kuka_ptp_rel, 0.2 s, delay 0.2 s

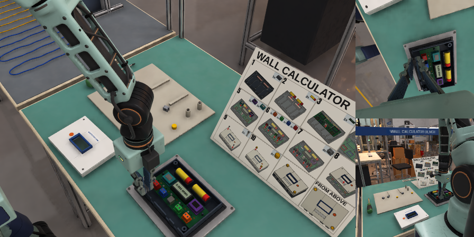R joints 10 31 -21 125 24 28 41, 371 -182 65, 0 0 -100, 100 0 0, 11. Torso joints 424. Base. Camera 140 -582 790, 44 52 -73, 76 -65 0

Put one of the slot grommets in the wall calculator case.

PTP_REL {A1 0.35, A2 0.37, A3 0.23, A4 -0.22, A5 0.13, A6 -0.11, A7 -0.23}
GRIP(0.0)
